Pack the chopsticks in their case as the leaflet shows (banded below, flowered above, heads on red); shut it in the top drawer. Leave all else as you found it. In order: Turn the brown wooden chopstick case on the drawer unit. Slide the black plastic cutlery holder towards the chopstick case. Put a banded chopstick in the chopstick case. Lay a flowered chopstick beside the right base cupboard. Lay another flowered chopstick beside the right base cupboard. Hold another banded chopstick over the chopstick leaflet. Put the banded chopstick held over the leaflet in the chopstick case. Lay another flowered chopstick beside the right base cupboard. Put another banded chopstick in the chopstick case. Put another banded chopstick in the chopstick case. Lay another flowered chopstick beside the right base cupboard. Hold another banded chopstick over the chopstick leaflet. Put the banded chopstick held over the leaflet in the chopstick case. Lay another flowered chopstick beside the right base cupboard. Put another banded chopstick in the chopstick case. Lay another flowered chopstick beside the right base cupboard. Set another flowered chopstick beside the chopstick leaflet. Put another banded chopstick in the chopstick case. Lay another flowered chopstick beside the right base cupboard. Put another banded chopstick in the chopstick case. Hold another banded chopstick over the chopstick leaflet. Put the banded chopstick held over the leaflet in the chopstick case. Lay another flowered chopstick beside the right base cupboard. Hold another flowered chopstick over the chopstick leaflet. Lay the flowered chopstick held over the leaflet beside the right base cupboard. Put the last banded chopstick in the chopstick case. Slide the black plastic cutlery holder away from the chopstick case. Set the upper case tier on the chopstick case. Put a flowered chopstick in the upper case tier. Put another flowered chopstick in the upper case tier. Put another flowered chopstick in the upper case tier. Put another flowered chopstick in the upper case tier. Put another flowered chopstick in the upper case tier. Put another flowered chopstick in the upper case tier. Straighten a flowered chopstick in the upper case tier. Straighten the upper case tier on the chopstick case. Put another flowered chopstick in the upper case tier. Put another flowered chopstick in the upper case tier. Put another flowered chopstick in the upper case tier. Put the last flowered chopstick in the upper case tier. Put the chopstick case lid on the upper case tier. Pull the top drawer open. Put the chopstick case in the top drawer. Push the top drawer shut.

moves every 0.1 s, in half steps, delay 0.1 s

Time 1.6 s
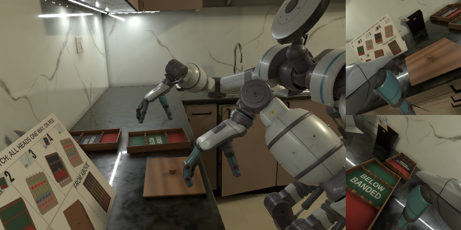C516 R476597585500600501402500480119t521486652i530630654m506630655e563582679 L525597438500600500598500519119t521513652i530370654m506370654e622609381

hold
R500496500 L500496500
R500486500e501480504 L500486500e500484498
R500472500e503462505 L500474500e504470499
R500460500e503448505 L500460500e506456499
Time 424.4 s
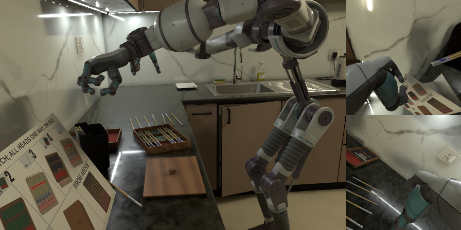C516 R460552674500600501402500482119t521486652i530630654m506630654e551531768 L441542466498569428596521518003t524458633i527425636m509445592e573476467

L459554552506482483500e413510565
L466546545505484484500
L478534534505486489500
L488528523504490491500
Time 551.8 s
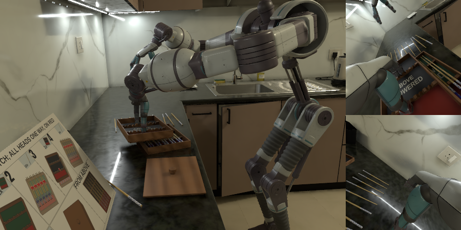C516 R460553674500600501402500482119t521486652i530630654m506630654e551531768 L465594552497600498524498403098t520499653i534380656m509382654e563515473

L568494516493500503500t503466499i500514502m499517499e538480470
L556498513496500502500e531486477
L542500508496500502500
L524506504
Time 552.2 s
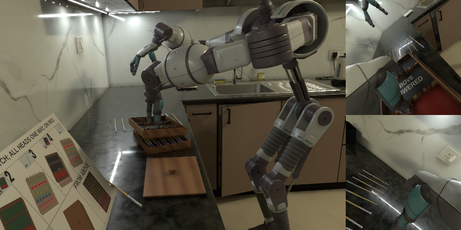C516 R460553674500600501402500482119t521486652i530630654m506630654e551531768 L478593555494600493524495403098t521499653i534379656m509382655e570511467

L511510502
L501510503501500498500
L500508504
L503504507
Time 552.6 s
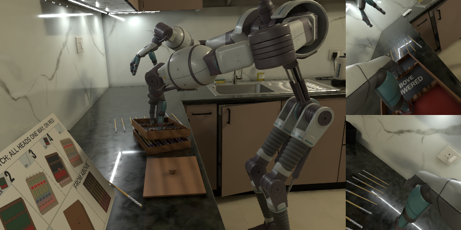C516 R460553674500600501402500482119t521486652i530630654m506630654e551531768 L480596555494600492525494403098t521499653i534379656m509382655e572511466

L505500508
L505498508
L505498508
L503500507503500499500
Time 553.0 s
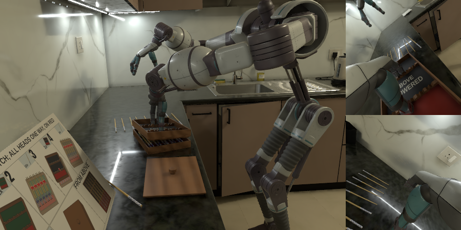C516 R460553674500600501402500482119t521486652i530630654m506630654e551531768 L481596557494600492525494403098t521499653i534379656m509382655e571512466

L501502506504500498500
L501506503505500496500
L500508500507500497500
L501510498507500497500
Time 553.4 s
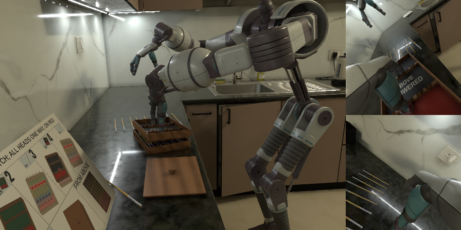C516 R460553674500600501402500482119t521486652i530630654m506630654e551531768 L481597558496600495524496403098t521499653i534380656m509383655e571513466

L500510500505500496500
L501508503505500496500
L501508503505500496500
L502506501504500498500
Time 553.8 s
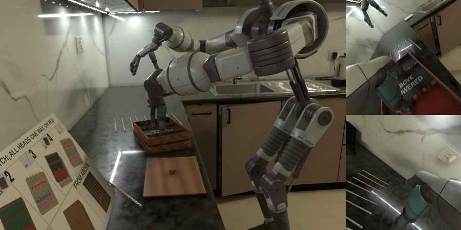C516 R460553674500600501402500482119t521486652i530630654m506630654e551531768 L481600558498600500525500403098t521499653i534379656m509383655e572516466

L500506500504500498500t501465498m500517499
hold
hold
hold
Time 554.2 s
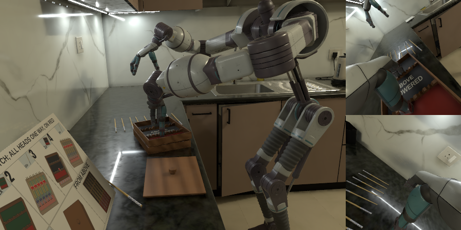C516 R460553674500600501402500482119t521486652i530630654m506630654e551531768 L481600558500600502525502403098t521499653i534379656m509383655e572517467

L502506501t500483501i500507501m500509500
Lt500500501i499500500m500500501
Lt500501500i500499500m500499500
hold
Lt500499500i500499500m500499500
Lt500499500i500499500m500498500
